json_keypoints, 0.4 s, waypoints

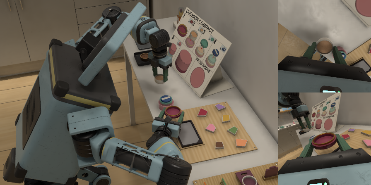R 456 -36 80, 57 82 0, 82 -57 -1, 70. L 470 216 97, 1 0 -100, 50 -86 0, 56. Base. Camera 74 -1259 1196, 15 77 -61, 97 -23 -5
{"right": {"points": [388.1, -134.3, 79.5, 419.2, -9.9, 80.1, 493.6, -61.4, 78.9]}, "left": {"points": [469.4, 215.8, 217.0, 489.0, 183.3, 97.0, 451.0, 248.5, 96.9]}, "base": [0.0, 0.0, 0.000]}

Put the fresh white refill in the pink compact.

{"right": {"points": [388.2, -134.4, 79.6, 423.3, -12.7, 80.2, 489.7, -58.7, 79.1]}, "left": {"points": [459.7, 75.1, 251.0, 476.7, 46.7, 131.1, 443.7, 103.4, 131.0]}, "base": [0.0, -0.1, 0.000]}
